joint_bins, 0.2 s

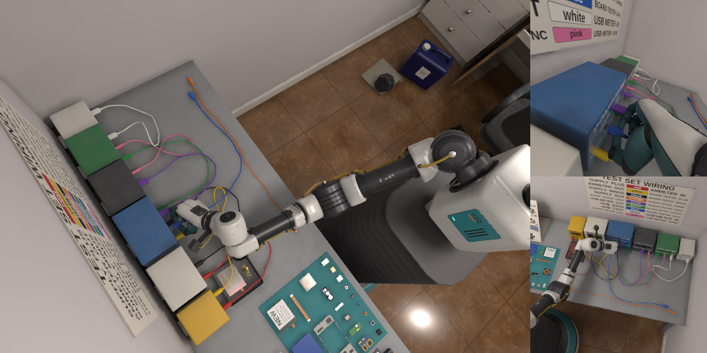R joints 45 13 50 -29 -65 94, 653 -470 83, 42 -4 -91, 5 -100 7, 4, tips 19 33 106, 18 60 108, 6 45 62, -10 43 55, -22 42 50. Torso joints 334. Base. Camera 691 -297 1118, -32 -13 -94, -79 59 18

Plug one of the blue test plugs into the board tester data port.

130 128 125 127 129 129 0 128 128 128 128 128 128 128 128 128 128 128 128 128 128 128 128 128 128 128
